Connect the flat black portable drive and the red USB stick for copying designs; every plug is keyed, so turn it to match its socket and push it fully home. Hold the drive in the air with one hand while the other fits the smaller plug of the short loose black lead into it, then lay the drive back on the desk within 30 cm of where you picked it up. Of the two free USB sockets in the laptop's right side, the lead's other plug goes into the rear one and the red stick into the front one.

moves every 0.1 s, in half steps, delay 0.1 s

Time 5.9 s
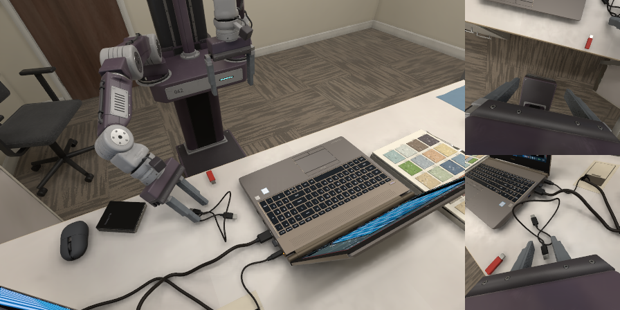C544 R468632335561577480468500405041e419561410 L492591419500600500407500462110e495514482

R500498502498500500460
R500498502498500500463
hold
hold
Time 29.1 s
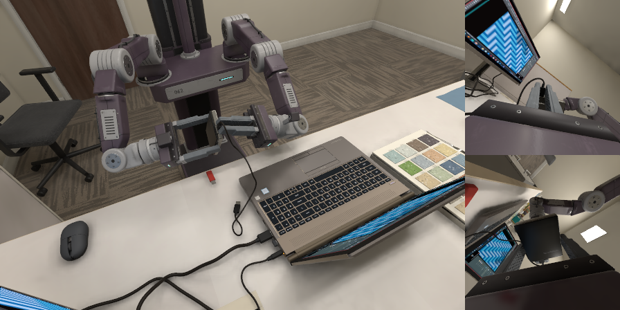C544 R480597375597488519478457588083e412562409 L484585366422457456474458587014e520579447

L498502504
L498498504
L500496502
L500494502
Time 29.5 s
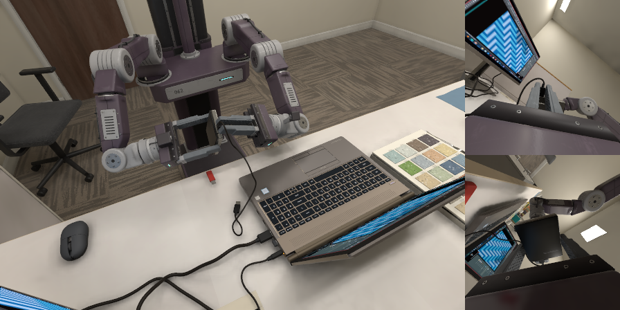C544 R480597375597487518478458588083e412561409 L484584366421457456474458587014e520579447

L502494502
L502494502
L502494502
hold
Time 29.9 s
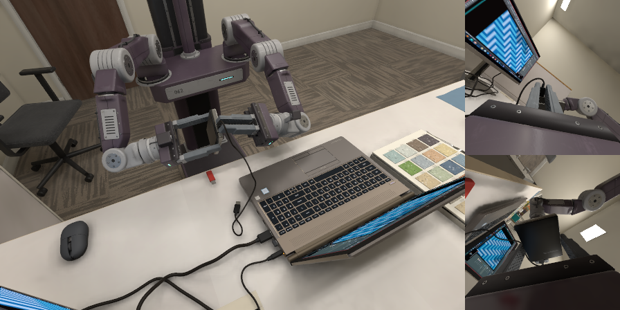C544 R480596375597486518478458588083e412561409 L484583365420458456474458587014e521578447

hold
L500500504
hold
L498500504
hold
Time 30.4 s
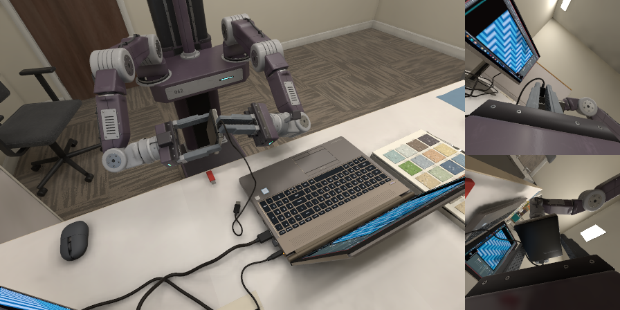C544 R480596375597487518478458588083e412561410 L484583365420458456474458587014e521578447

L500500504
hold
hold
L500498504500500500517
hold
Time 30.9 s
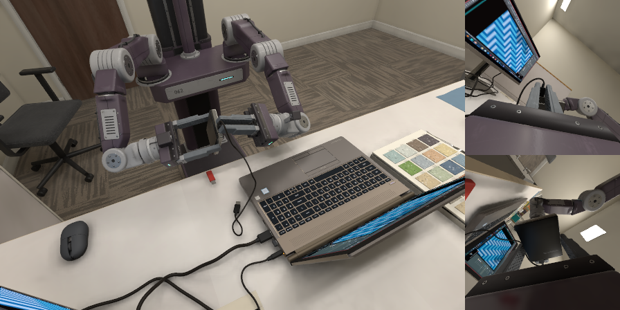C544 R480596375597487518478458588083e412561409 L484583365420458456474458587014e521578447

hold
hold
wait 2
L504498504
L511500509
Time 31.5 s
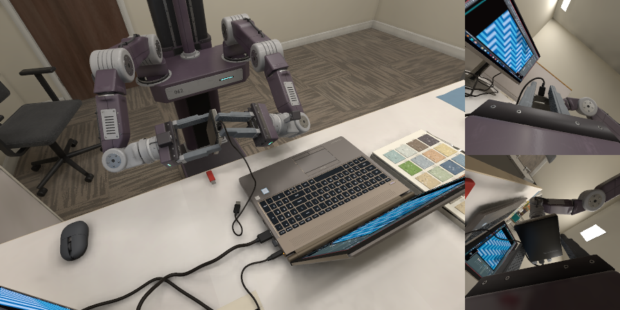C544 R480596375597486518478458588083e412561409 L484583366420458456474458587031e521578447

L527500514
L545500521
R500498502500500502500 L556500526502502498500
R494500498499500508500 L560500528508504497500
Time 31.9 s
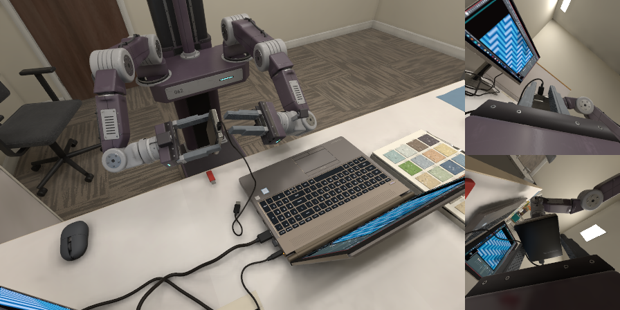C544 R480596375597487518478458588083e412561409 L491584368420458456474457587031e524579448

R487504491499498518500 L548502525519508489500
R479508485498496528500 L531510520533514482500
R471510478498498536500 L515518515546518477500
R465512476495500542500 L505524512550518473500
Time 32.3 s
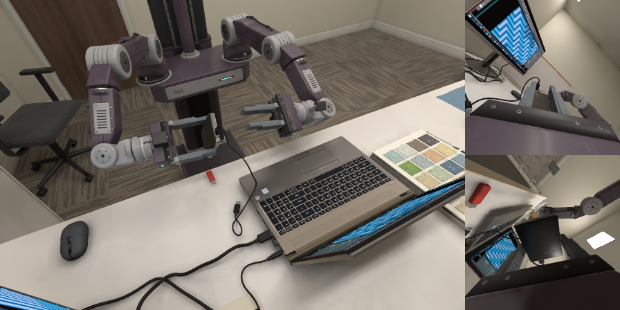C544 R477598372598502520483456588083e411559410 L500586372414474456476445580031e531575452

R464514474493502544500 L503526512552514469500
R464516474493502542500 L503528512550510465500
R466516474493502540500 L507528512548508463500
R466516474492504538500 L509530513549504459500
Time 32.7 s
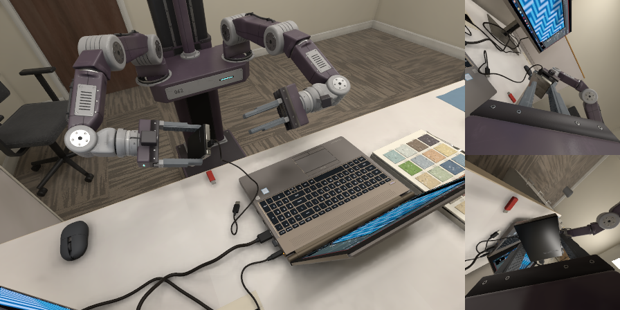C544 R469601366593532519498455590083e408553412 L501592374408510462467426558031e533568453

R466518474490504537500 L509532513547500457500
R464520474490504535500 L509530515543498453500
R464520474488504533500 L511532515539494450500
R466520474488506533500 L515530515533490448500
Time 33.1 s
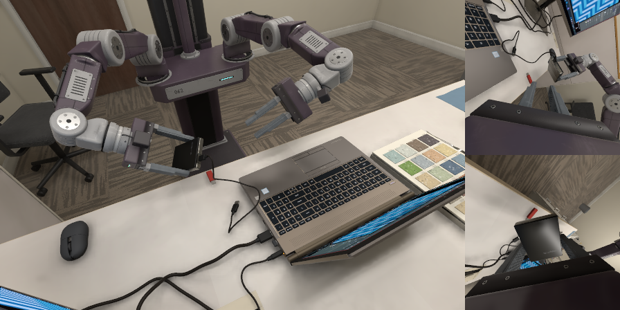C544 R463605361583554514509461592083e408551413 L503598376416545470446424536031e531564453

R465522476488506531500 L517530515528486446500
R464524476490504531500 L519530515520484443500
R464524474490504529500 L521530513512482441500
R464524474490504527500 L523528512506480440500
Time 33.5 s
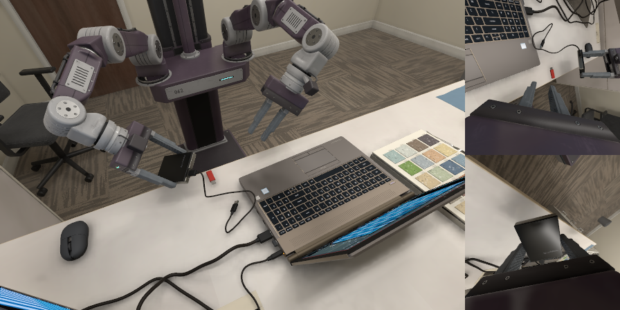C544 R454611355566575506522473594083e409549414 L507606378447581475415449514031e522549454

R464526476490506527500 L523526512496480440500
R464530476488506527500 L525524510486482443500
R464530476488506527500 L522518507483486453500
R464530476490506529500 L516512507486492465500
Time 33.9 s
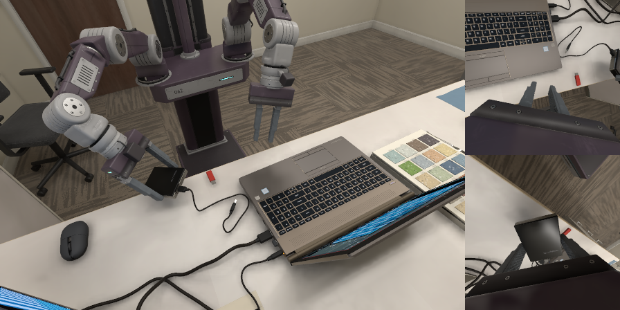C544 R447617349553585499529483594083e411549413 L512611379483593467402483503031e510531462

R464532474492506528500 L508508505489496479500
R466532474492506526500
R471532476493506522500
R481532481493506516500
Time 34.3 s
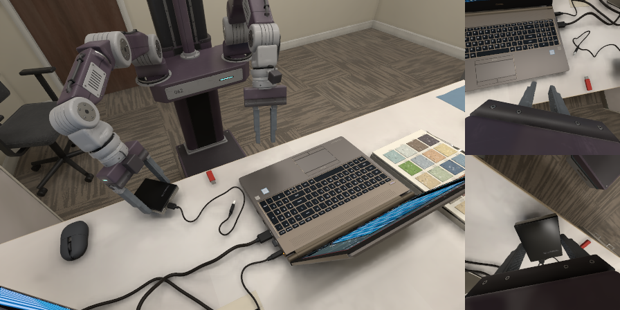C544 R438625343533594491535496594083e413552412 L514613380500591459400500500031e505526466

R489532489495504510500
R494528496
R498520500
R500510502
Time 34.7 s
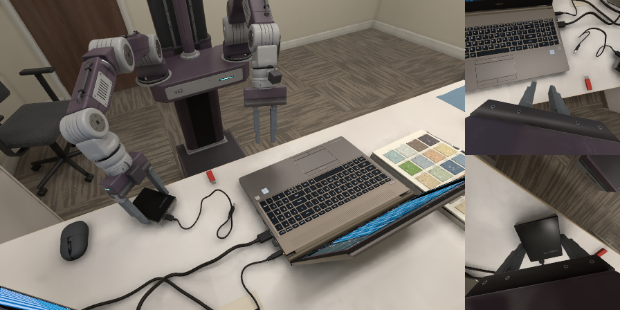C544 R436632340527596489537500593083e414555411 L514613380500591459400500500031e505526466

hold
R502498504
hold
hold
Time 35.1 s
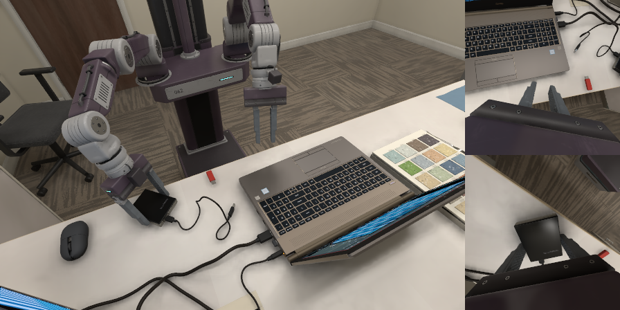C544 R436633340527596489537500593083e414556411 L514613380500591459400500500031e505526466

hold
hold
R500498504500500500526
hold
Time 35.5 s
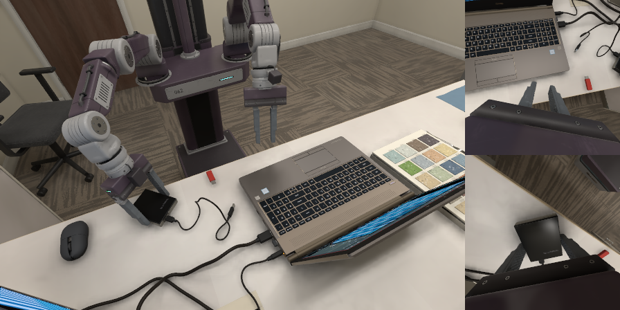C544 R436633340527596489537500593083e414556411 L514613380500591459400500500031e505526466

hold
hold
R500492502
R498482504
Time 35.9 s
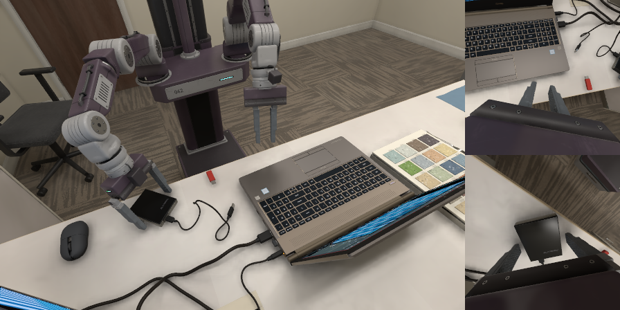C544 R436633340527596489537500593109e414556411 L514613380500591459400500500031e505526466

R496464506
R491446507
R492440505
R494452506
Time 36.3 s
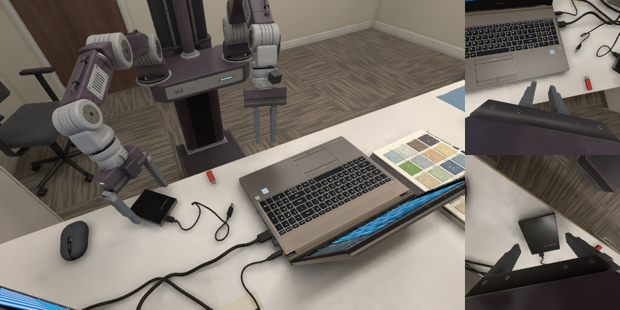C544 R435625341527596488538501593109e413553412 L514613380500591459400500500031e505526466

R498470506
R500486504
hold
hold
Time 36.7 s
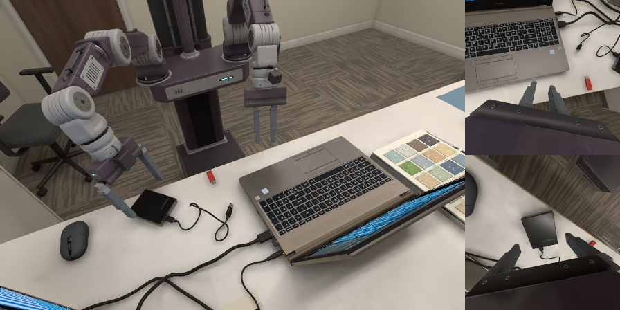C544 R434619341527596489538500593109e413551413 L514613380500591459400500500031e505526466

hold
hold
hold
hold
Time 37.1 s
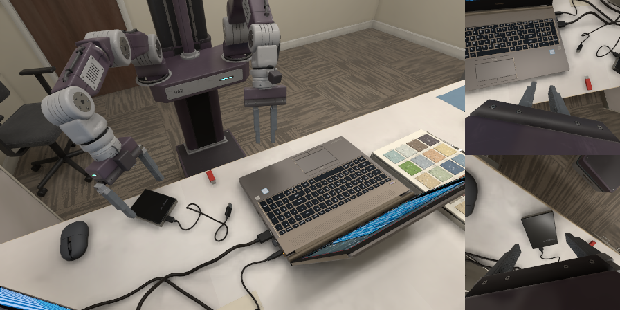C544 R434619341527596489537500593109e413551413 L514613380500591459400500500031e505526466

hold
hold
hold
hold
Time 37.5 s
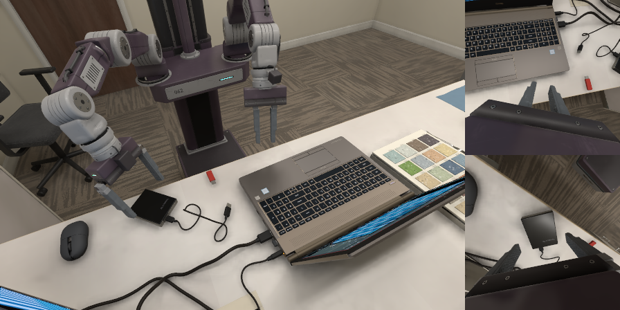C544 R434620341527596489537500593109e413551413 L514613380500591459400500500031e505526466

hold
hold
hold
hold
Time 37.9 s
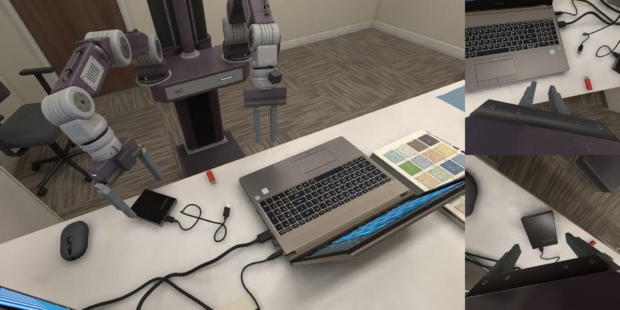C544 R434620341527596489537500593109e413551413 L514613380500591459400500500031e505526466

hold
hold
hold
hold
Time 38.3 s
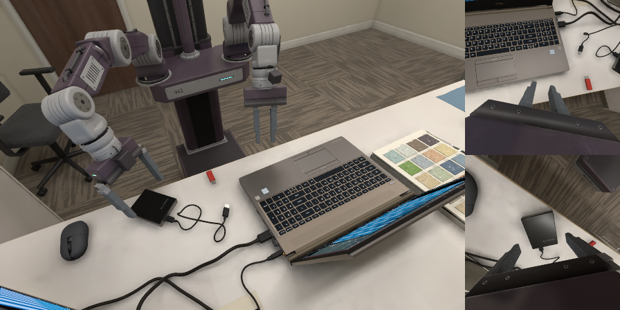C544 R434619341527596489537500593109e413551413 L514613380500591459400500500031e505526466

hold
hold
hold
hold
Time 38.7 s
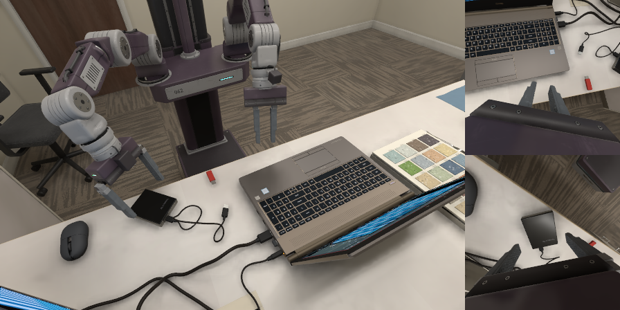C544 R434619341527596489537500593109e413551413 L514613380500591459400500500031e505526466

hold
hold
hold
hold
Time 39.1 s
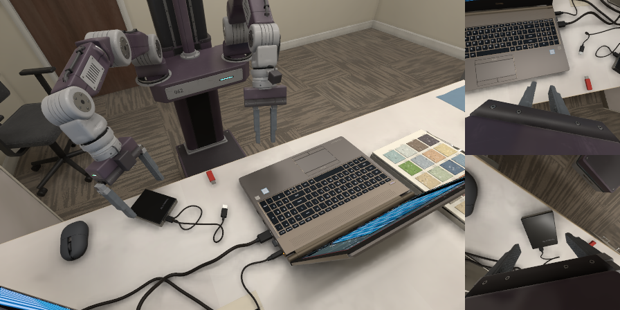C544 R434619341527596489537500593109e413551413 L514613380500591459400500500031e505526466

hold
hold
hold
R505498508496488504496
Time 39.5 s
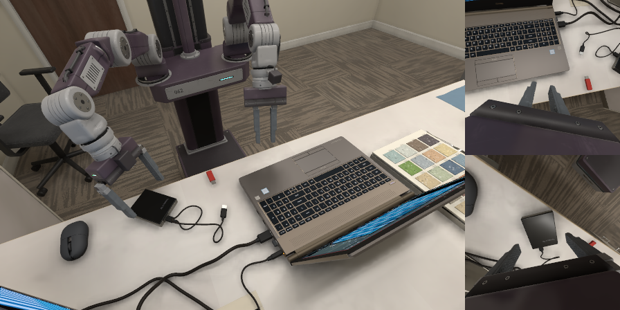C544 R434619341527596489537500593109e413551413 L514613380500591459400500500031e505526466

R513498515491476507484
R525498524485458515500
R532498530481444519480
R536498532479436521500
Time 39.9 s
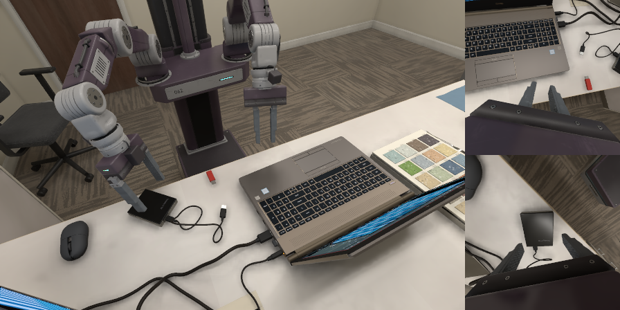C544 R438620344523597487515510598082e415546415 L514613380500591459400500500031e505526466

R536498532478434523487
R538498533476434523500
R540500533476432523487
R540500533476430525500
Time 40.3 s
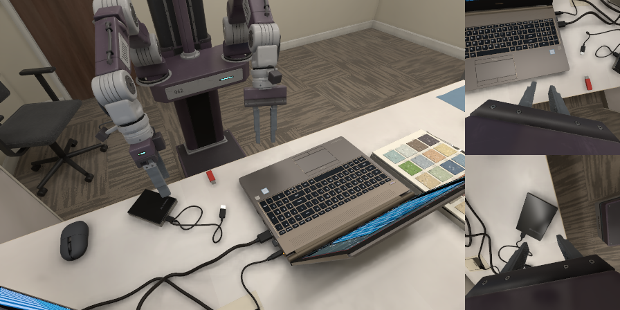C544 R445620350515597480466524591057e422535423 L514613380500591459400500500031e505526466

R540500533476430525489
R542502533476430523500
R542502533476428523494
R542502533476428523500
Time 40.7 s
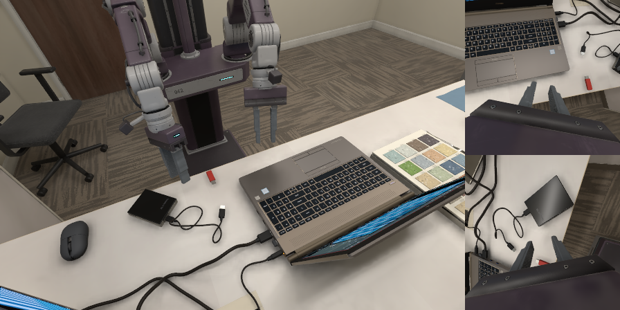C544 R454621357511595470422527556039e427528430 L514613380500591459400500500031e505526466

R542504535476430523500
R542504533478434523500
R540504531478436523500
R540504531479436521500
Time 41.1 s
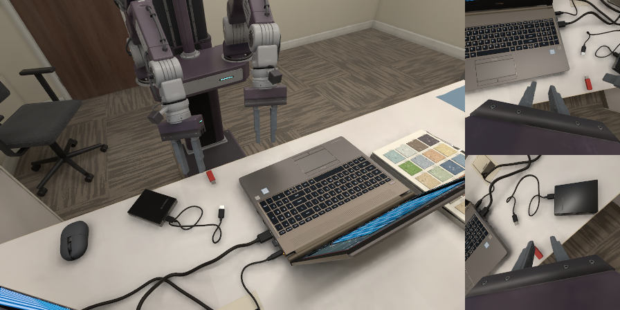C544 R463622363513591460402517507039e431524437 L514613380500591459400500500031e505526466

R540504531479438521500
R531504524483450517500
R521502517489466509500
R509500511496484504500
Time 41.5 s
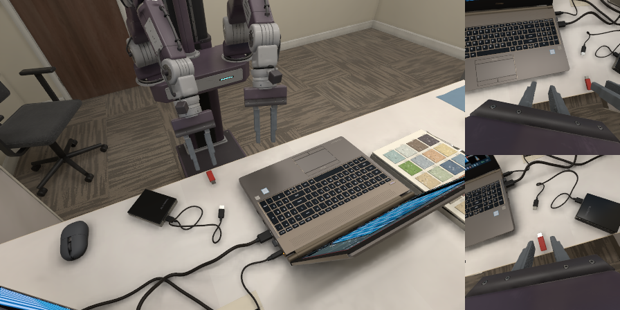C544 R470623368518587454406501466039e433522441 L514613380500591459400500500031e505526466

hold
R500500502500500500500
hold
hold
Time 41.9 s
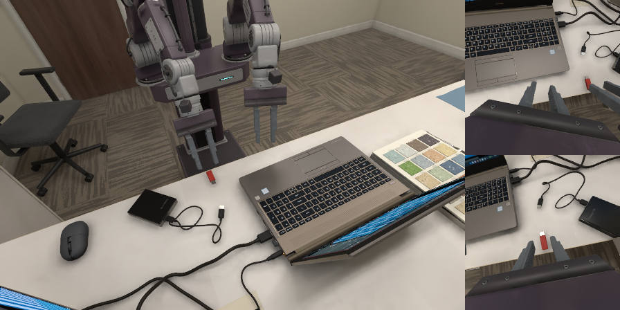C544 R471623369519587454408500462039e434522441 L514613380500591459400500500031e505526466

R500504500
R502512498
R503522492
R505532490
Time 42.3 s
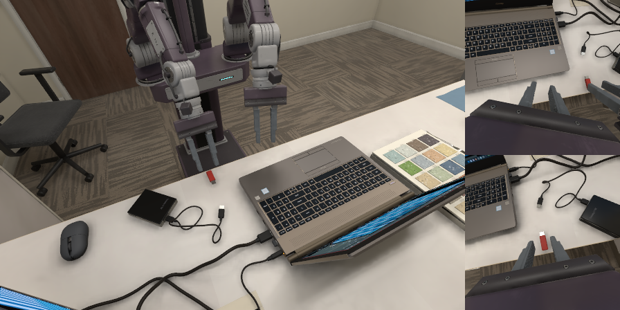C544 R472625368519587454408500462039e434523440 L514613380500591459400500500031e505526466

R503532490500502500500
R503526490
R503516492
R502508498500500500461
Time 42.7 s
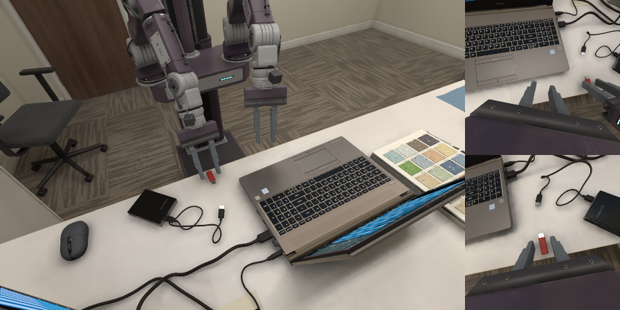C544 R472632365519587454407500463039e436527436 L514613380500591459400500500031e505526466

R500502500
hold
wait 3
R500496502
R500490502
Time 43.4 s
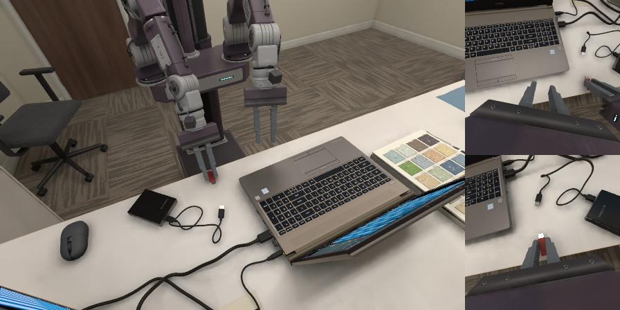C544 R472632365519587454407500463016e437528435 L514613380500591459400500500031e505526466

R498484502500498502500
R496478502505490508500
R494476504511478515500
R495478508517464515500
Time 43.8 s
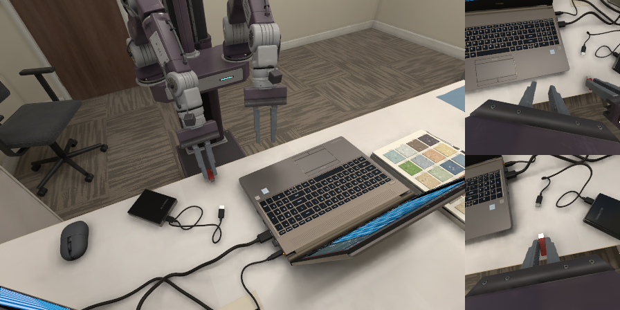C544 R472630365518587454408499461016e436527436 L514613380500591459400500500031e505526466

R495482508521452511500
R499484508520446501500
R502486506513444489500
R502484506503444478500
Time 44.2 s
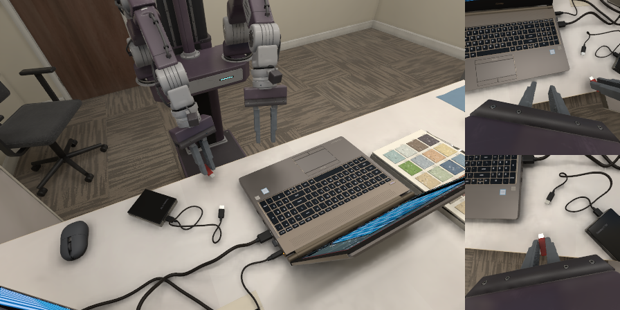C544 R471626366520594471422498438016e433528433 L514613380500591459400500500031e505526466

R502482504494444470500
R504482502484450467500
R504484498478460467500
R502486498478470473500
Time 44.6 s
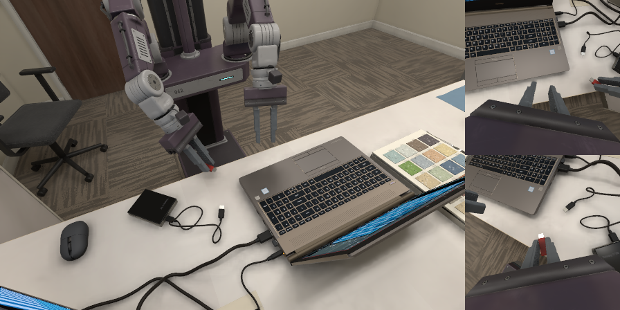C544 R472623367547587484457507410016e425529429 L514613380500591459400500500031e505526466

R500488498481480481500
R500494500489490489500
hold
hold
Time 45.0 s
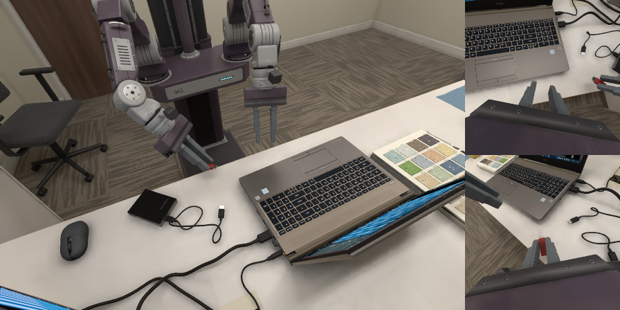C544 R472621366562577482472500404016e421529428 L514613380500591459400500500031e505526466

hold
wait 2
R500498504
hold
hold
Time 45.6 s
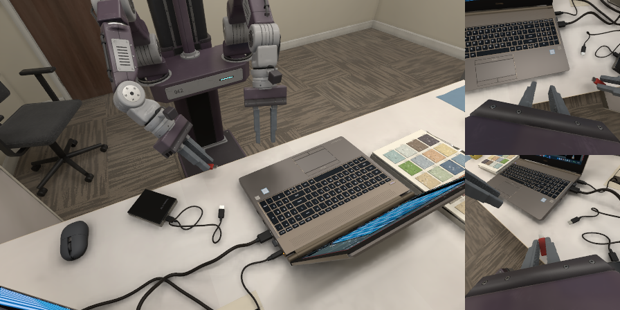C544 R472621366562576482472500404016e421529428 L514613380500591459400500500031e505526466

hold
R489496489500506502500
R473494476502516502500
R453490459504528504500 L498500498
R436488442504538504500 L493500491498500500500
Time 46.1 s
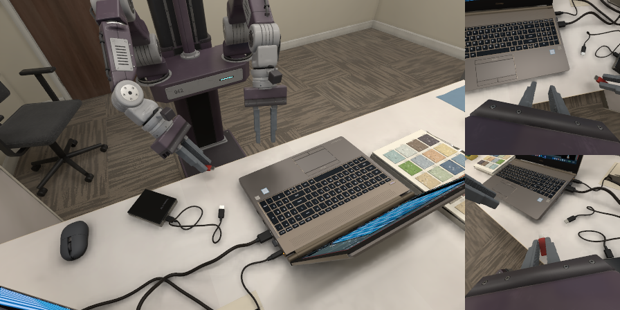C544 R470620364560577480467501405016e420529428 L514613380500591459400500500031e505526466

R424488431504546506500 L480506475492502499500
R419492427506550506500 L467510456488502499504
R421498427505550508500 L454514439482504501500
R420504429505548508500 L449518429480506501506
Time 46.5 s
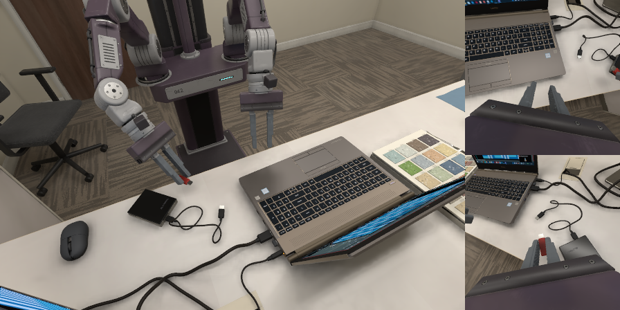C544 R455618351549580466440503420016e416529427 L510615375500590456400500501031e503528463

R418510429504550506500 L445520424478506501500
R417514426504552506500 L443518424478504501500
R418520431503550508500 L443518424478504501500
R422524435503546508500 L443518424476506500500
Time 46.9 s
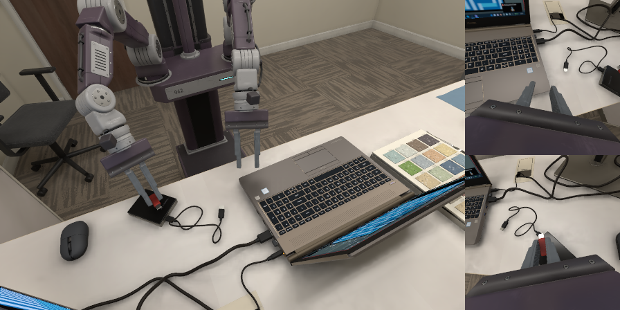C544 R438621336532584455416503446016e413534423 L499619359497583444400500504037e499537456

R433530446504540506500 L445518426476506500500
R449534457504532504500 L448514431478506501500
R470532474502520504500 L459510445484504503500
R487528491 L472506464488502501500
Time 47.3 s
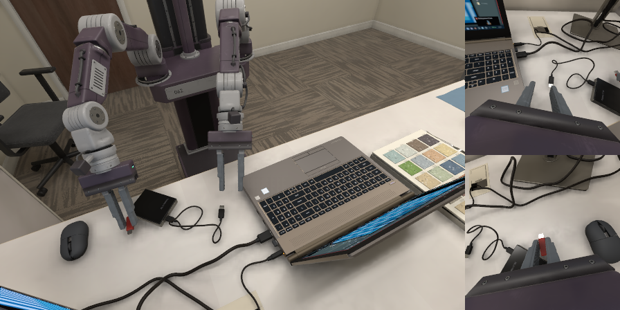C544 R423627324515586452404501472016e412544416 L487623344495573432400501508037e494549449

R498520502498502502500 L487500485
R502512504
hold
hold
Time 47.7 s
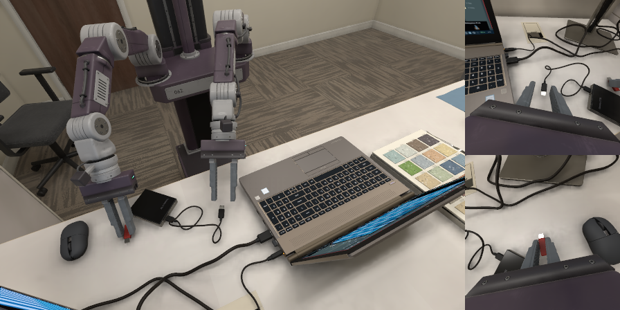C544 R421632322512586451403500476016e412547414 L483624339494570429400501509037e492554447

hold
L498504500498498502500
L494508498498496502500
L492518493498494500500
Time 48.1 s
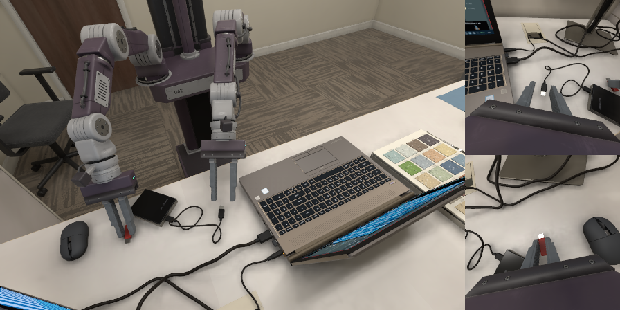C544 R422632322512586451403500476016e412548414 L483625339494570428400500508037e492554447

R500498502 L493522490498494500500
L495524488
L497520488498498502500
L499514490
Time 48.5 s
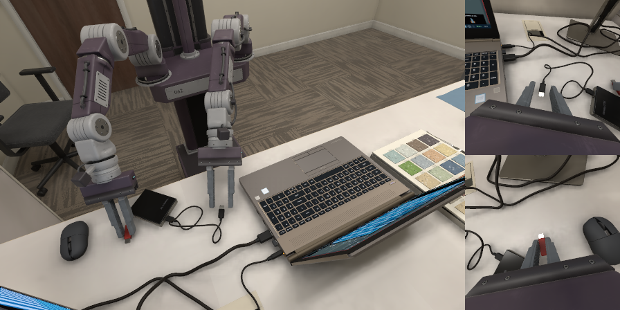C544 R421632322512586451403500476016e412548414 L481629336496569428400500505037e490561445

L500506494
hold
hold
L500498504
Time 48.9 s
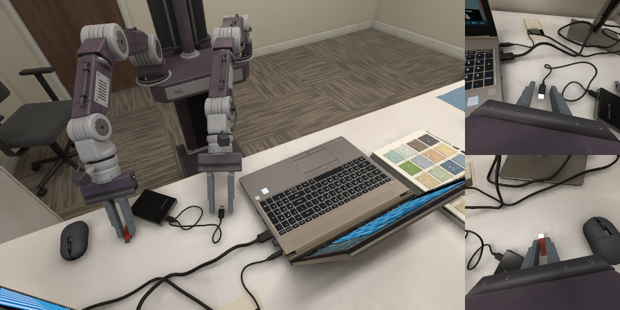C544 R421632322512587451403500476016e412548414 L481632334496569427400499505037e490565445

R502498504500500500518 L500498504500500500463
hold
R500498502
hold
hold
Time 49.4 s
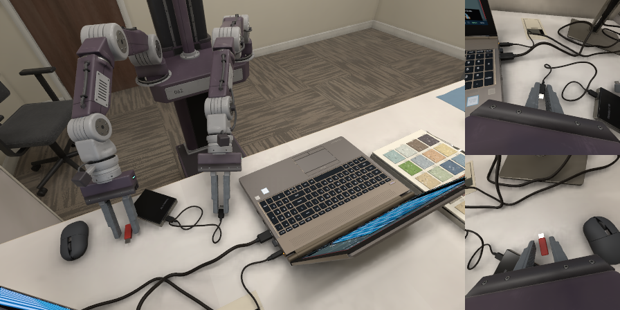C544 R421632322512587451403500476034e412548414 L481632334496569427400499505015e490565445

hold
R502496504
R502486506 L502490504
R499472508 L501480508
R497448516 L501466512
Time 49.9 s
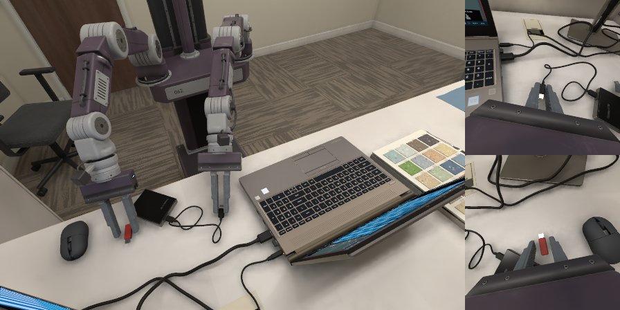C544 R421631323512587451403500476034e412547415 L481631335496569427400499505015e490564445

R495434520 L501458516
R497440518 L501462514
R499460512 L501474510
R500482506
